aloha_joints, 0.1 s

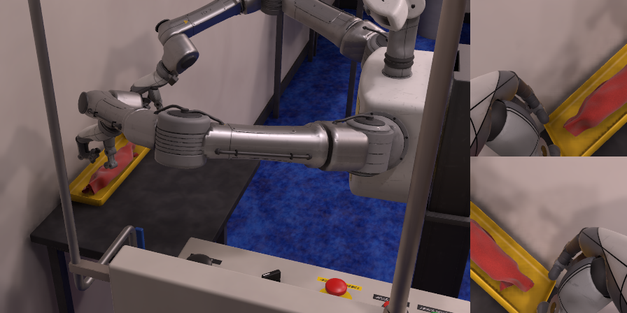R joints 97 51 -98 81 -103 48 -125, 743 -131 117, 1 0 -100, 99 10 1, 18, tips 16 27 122, 17 75 123, 7 47 80, -11 43 72. L joints 92 51 -92 75 -97 46 -143, 764 138 118, 1 0 -100, -97 24 -1, 18, tips 16 -27 122, 17 -75 124, 6 -47 80, -11 -43 72. Torso joints 631. Base. Camera 49 1444 1067, 22 -81 -54, -96 -26 1
[1.611, 0.888, -1.611, 1.307, -1.692, 0.796, -2.504, 0.17, 0.016, -0.027, 0.122, 0.017, -0.075, 0.124, 0.006, -0.047, 0.080, -0.011, -0.043, 0.072, 1.699, 0.884, -1.712, 1.412, -1.792, 0.837, -2.182, 0.17, 0.016, 0.027, 0.122, 0.017, 0.075, 0.123, 0.007, 0.047, 0.080, -0.011, 0.043, 0.072, 0.631, 0.000, 0.000, 0.000]

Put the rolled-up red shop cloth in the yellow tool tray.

[1.677, 0.980, -1.628, 1.495, -1.719, 0.846, -2.390, 0.17, 0.016, -0.027, 0.122, 0.017, -0.075, 0.124, 0.006, -0.047, 0.080, -0.011, -0.043, 0.071, 1.776, 0.953, -1.729, 1.584, -1.803, 0.895, -2.079, 0.17, 0.016, 0.026, 0.122, 0.018, 0.075, 0.123, 0.007, 0.047, 0.080, -0.011, 0.043, 0.071, 0.630, 0.000, 0.000, 0.000]
